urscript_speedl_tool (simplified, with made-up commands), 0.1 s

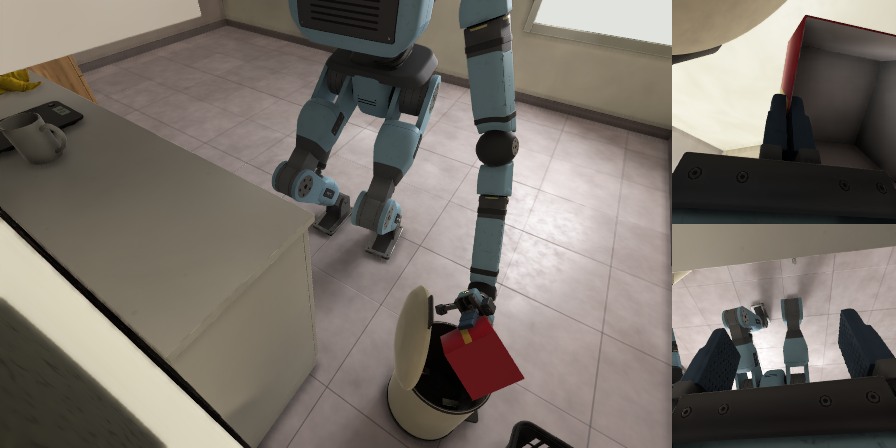R -368 159 681, 0 100 0, -87 0 50, 94. L 326 746 362, -54 -33 -77, 53 57 -62, 2. Camera 1257, 0 73 69, 100 -1 0

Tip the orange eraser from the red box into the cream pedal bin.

right: speedl(in_tool([0.000, 0.000, 0.000, 0.00, 0.00, 0.00]), a=5)
right: rq_move(0)
left: speedl(in_tool([0.006, -0.007, -0.003, 0.00, 0.00, 0.00]), a=5)
left: rq_move(255)
